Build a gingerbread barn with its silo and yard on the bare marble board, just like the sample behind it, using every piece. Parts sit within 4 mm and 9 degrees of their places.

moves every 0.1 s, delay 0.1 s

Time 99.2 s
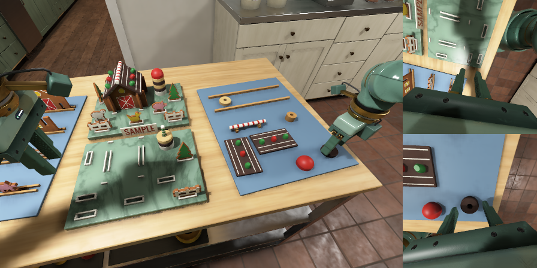C549 R593608330500600500587500549056e631541270 L432570296500600500520500402023e374534258 E488549

R499512500
hold
hold
R501500499500500500497
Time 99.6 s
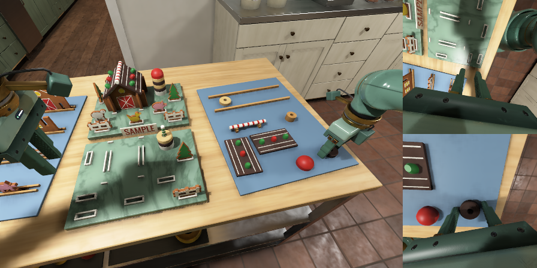C549 R593611330500600499587500549053e631542270 L432570296500600500520500402023e374534258 E488549

R501500499500500500496
R500500499500500500497
hold
R500500500500500500497
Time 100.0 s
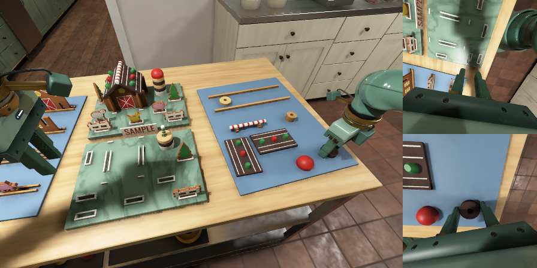C549 R593611330500600500587500549047e631541270 L432570296500600500520500402023e374534258 E488549

hold
R500500500500500500497
hold
R500500500500500500497
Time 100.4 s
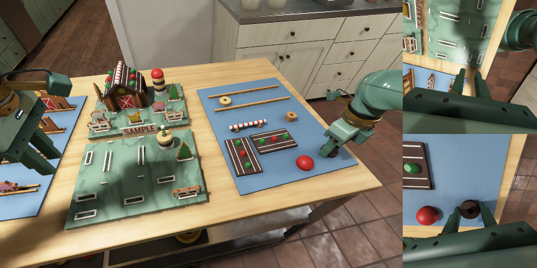C549 R593611330500600499587500549042e631542270 L432570296500600500520500402023e374534258 E488549

hold
hold
R500500499500500500496
R500500499500500500508
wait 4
R499491500
R495481500
R482472500
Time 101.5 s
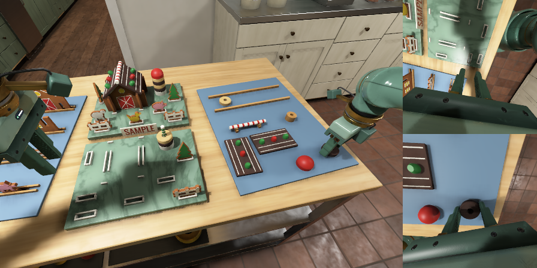C549 R592609330500600500587500549042e631541270 L432570296500600500520500402023e373534258 E488549

R469468501500501500500
R457468501
R448471501
R444474502e477494538
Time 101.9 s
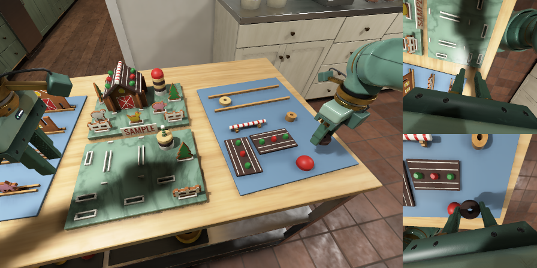C549 R575594331501600500587500548042e626540280 L432570296500600500520500402023e374534258 E488549

R443477502500501501500e474491538
R442479502500501501500
R441482501
R441484502
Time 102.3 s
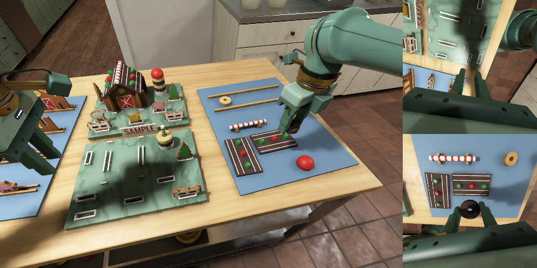C549 R552586332500600500588500548042e617537293 L432570296500600500520500402023e374534258 E488549

R441485502500501501500
R440487502
R440489502
R440490502500501501500
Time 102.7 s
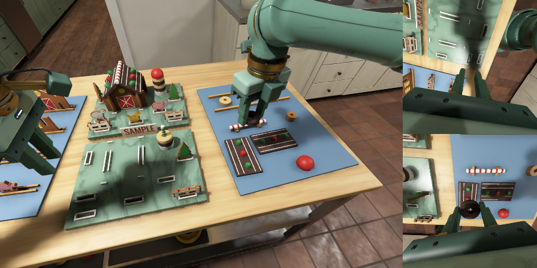C549 R527580333501600499588500547042e597531308 L432570296500600500520500402023e374534258 E488549

R439492502
R438495502
R439497502501501501500e442499510
R440502503
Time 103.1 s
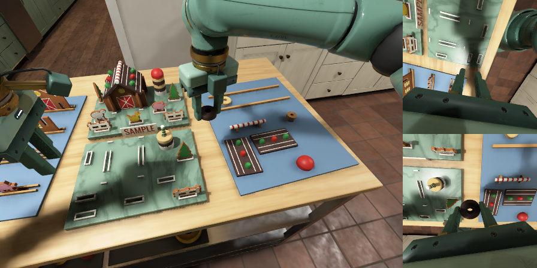C549 R500577334501600499589500546042e573527317 L432570296500600500520500402023e374534258 E488549

R444507503
R453513502501500501500
R465518501
R479519502
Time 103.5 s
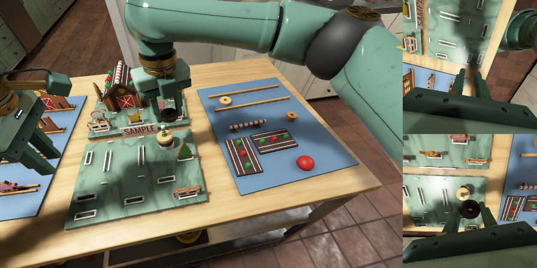C549 R478581335501600499589499545042e549528318 L432570296500600500520500402023e374534258 E488549

R492516502
R499510501
hold
hold
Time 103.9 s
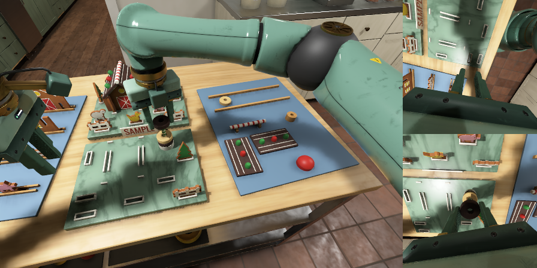C549 R474587335500600500589500545042e544533317 L432570296500600500520500402023e374534258 E488549

hold
hold
hold
R501500500
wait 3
R500502499
R500506499499500499500
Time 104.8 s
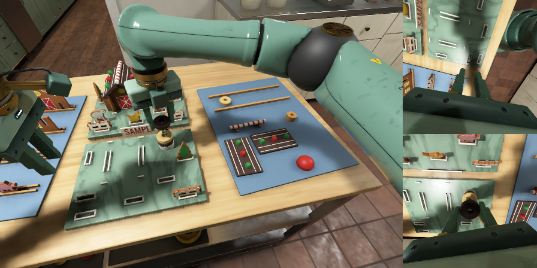C549 R474587335500600500589500545042e544533317 L432570296500600500520500402023e374534258 E488549

R500510499
R500513500500500500500
R501515500
R501516499
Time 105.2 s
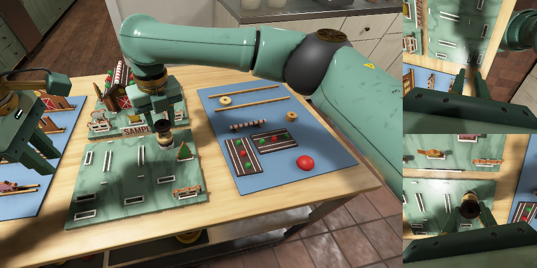C549 R474591335501600499589500545042e543536317 L432570296500600500520500402023e374534258 E488549

R500513499
R500509499
hold
hold
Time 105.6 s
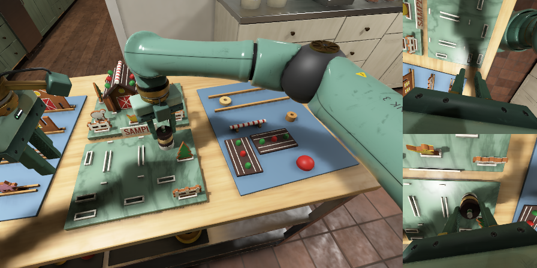C549 R474597335501600499589500545042e544539317 L432570296500600500520500402023e374534258 E488549

hold
hold
R500500500500500500513
hold
R500498499
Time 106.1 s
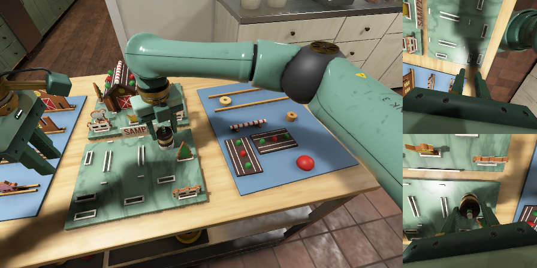C549 R474597335501600499589500545055e544539317 L432570296500600500520500402023e374534258 E488549

R500491499
R501482501
R505475505501500500500
R511473511502500501500
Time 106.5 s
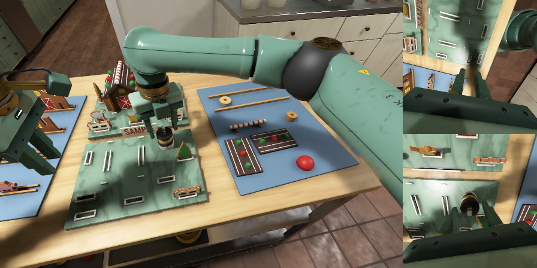C549 R474592336501600499589500545055e544535317 L432570296500600500520500402023e374534258 E488549

R520477522503499502500
R529484532504499502505
R536492539505499502500
R539499542506499503500
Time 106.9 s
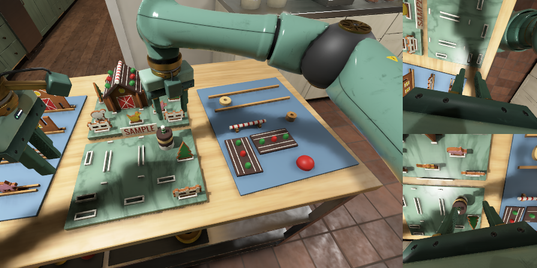C549 R482584345498600503589500546060e551532318 L432570296500600500520500402023e374534258 E488549

R539505543506499503500e530516500
R539509543507499503500
R539513543507499503500
R538516542506499503500
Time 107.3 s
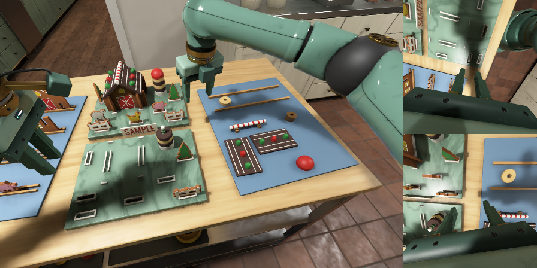C549 R499586363493599512588500548060e564538319 L432570296500600500520500402023e374534258 E488549

R536519540506499503500
R534521537506499503500
R529523531505500502500
R521522523504500501500
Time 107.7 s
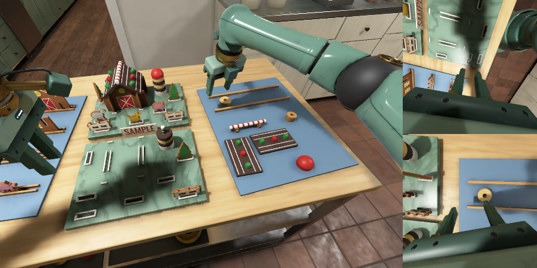C549 R515594381489597520587500549060e571545317 L432570296500600500520500402023e374534258 E488549

R512518514503500501500
R505514507
R501508502
R500502500501500500500
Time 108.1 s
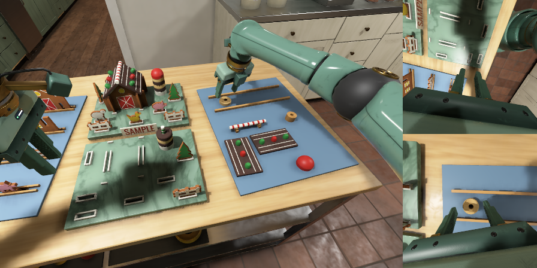C549 R522602388487597523587500549060e571550317 L432570296500600500520500402023e374534258 E488549

hold
hold
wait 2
R499499499
hold
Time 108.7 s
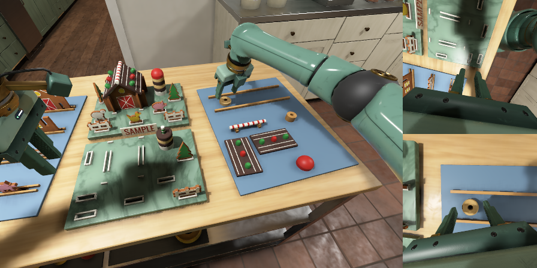C549 R522603388487596524587500549060e572550317 L432570296500600500520500402023e374534258 E488549

hold
hold
R500508500499500500497
R500516500498500500496
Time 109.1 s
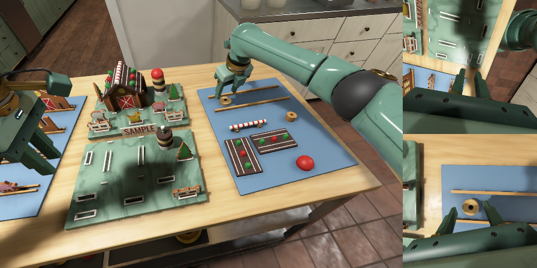C549 R521603388487596523587500549060e571550317 L432570296500600500520500402023e374534258 E488549

R500518500
R500514499500500500497
R500507499
hold
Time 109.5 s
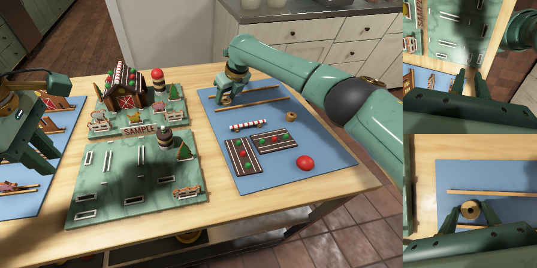C549 R521610388487597522587500549053e569553316 L432570296500600500520500402023e374534258 E488549

hold
R500500500500500500497
R500500500500500500496
R500499499500500500497
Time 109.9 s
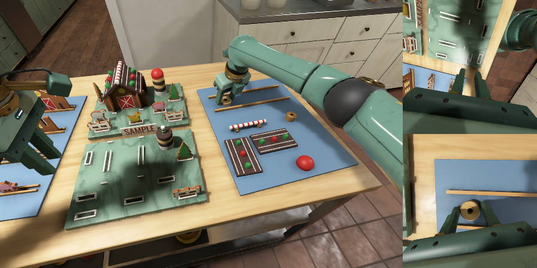C549 R521611388487597522587500549049e569554316 L432570296500600500520500402023e374534258 E488549

hold
R500499499500500500497
hold
R500499500500500500497
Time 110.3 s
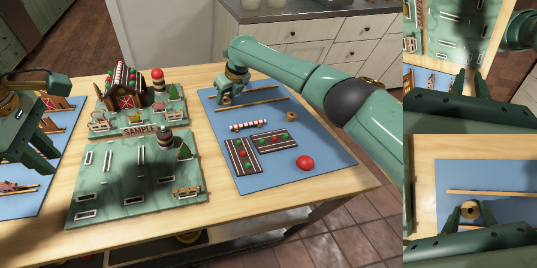C549 R521610388487597522587500549043e569554316 L432570296500600500520500402023e374534258 E488549

hold
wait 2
R500492499
R498482497
R493472491
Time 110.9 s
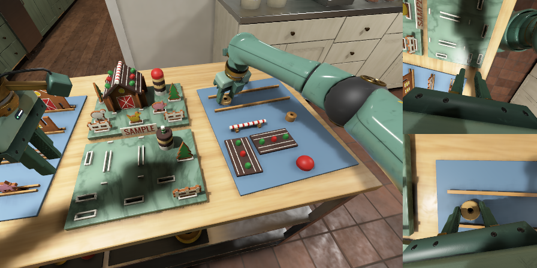C549 R521608388487597522587500549043e569553316 L432570296500600500520500402023e374534258 E488549

R486466483
R477466474500501500500
R470468467e502481502
R466472463
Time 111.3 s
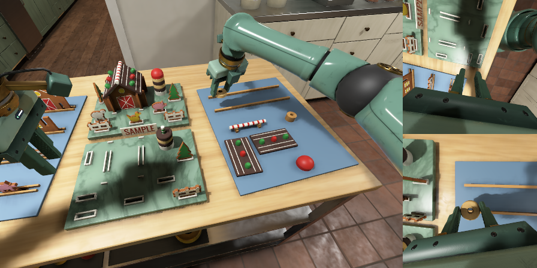C549 R512593378488597523588500548043e572545317 L432570296500600500520500402023e374534258 E488549

R465476461499501500500
R464480460
R462483458499501500500
R461487457500501500500
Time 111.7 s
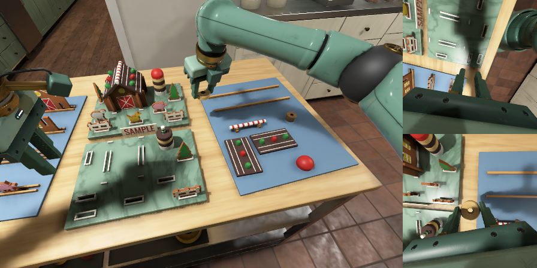C549 R498584363488597523588500547043e570540318 L432570296500600500520500402023e374534258 E488549

R461490458500501500500
R463494459
R465498461499501500500
R471504467
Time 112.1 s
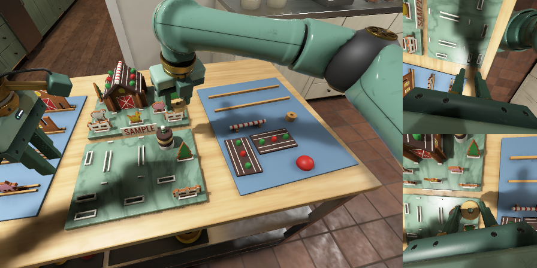C549 R482581346488597524589500546043e560535319 L432570296500600500520500402023e374534258 E488549

R477509475
R487511485500500501500
R494511493
R499507498
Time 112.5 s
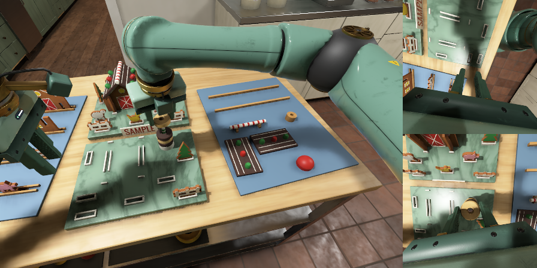C549 R473585337488597523589500545043e552534318 L432570296500600500520500402023e374534258 E488549

R500502499
hold
hold
R500503500499500499500
R500507500498500499500
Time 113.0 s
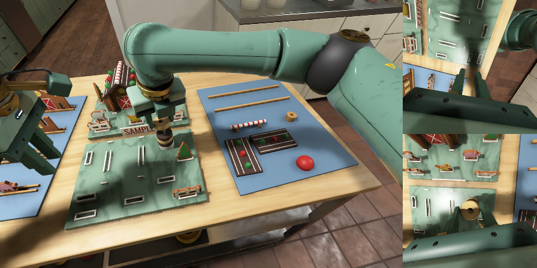C549 R473586336488597523589500545043e552536318 L432570296500600500520500402023e374534258 E488549

R500511500
R500512500
R500512499
R500509499
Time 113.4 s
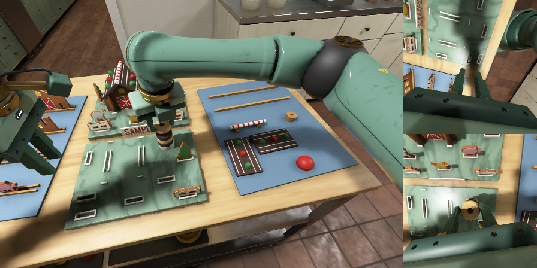C549 R473591337489597521589500545043e551539318 L432570296500600500520500402023e374534258 E488549

R500505499
hold
hold
hold
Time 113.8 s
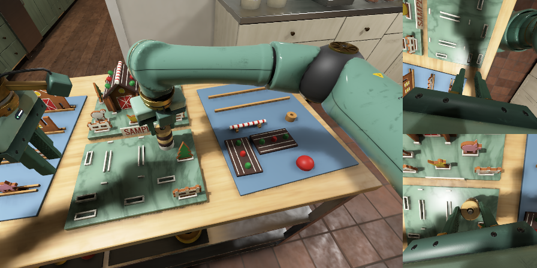C549 R473593337489597522589500545043e551540318 L432570296500600500520500402023e374534258 E488549

R501500500500500500512
hold
hold
R500499499
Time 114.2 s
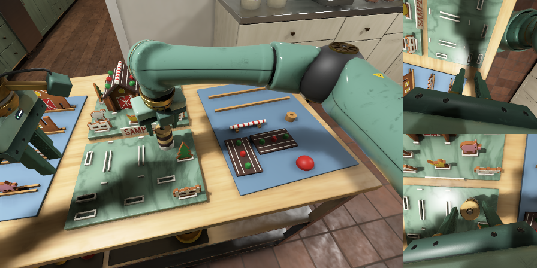C549 R473593337489597522589500545055e551540318 L432570296500600500520500402023e374534258 E488549

R500497499
R500490500
R501482500
R508476498
R518473496499500499500
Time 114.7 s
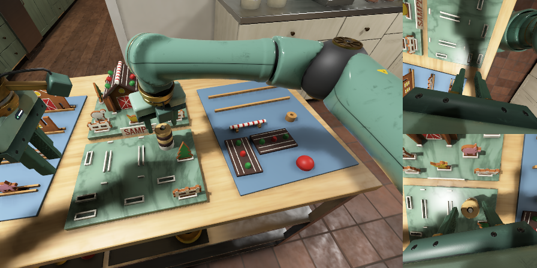C549 R474588337489597522589500545055e553536318 L432570296500600500520500402023e374534258 E488549

R534475494498500498500
R548480492497500498500
R556487490496499498500
R560492489495499498505e555496491
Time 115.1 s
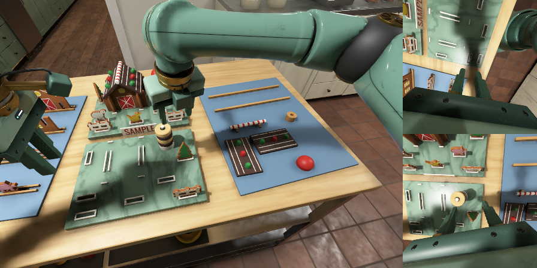C549 R487579334490598520589500545055e564530318 L432570296500600500520500402023e374534258 E488549

R561497489495499498500e555501487
R561500489496499497500e554503483
R560504489496500497500e552504479
R561506489495500497500e550506475
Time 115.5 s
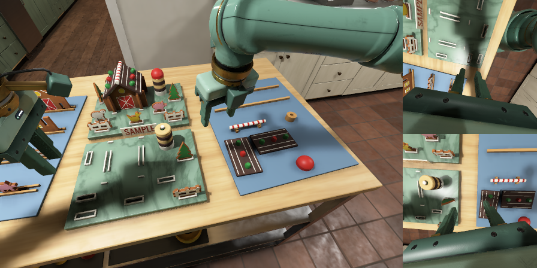C549 R512577330492599514588500547060e588530313 L432570296500600500520500402023e374534258 E488549

R561509489495499497500
R560511489496499497500
R559515489496500497500
R558518489496500497500
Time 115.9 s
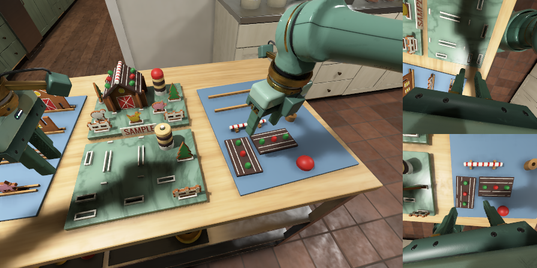C549 R538581325495600508588500548060e610533300 L432570296500600500520500402023e374534258 E488549

R556522490496499497500
R552524491496499497500
R541526492
R530527494498500498500
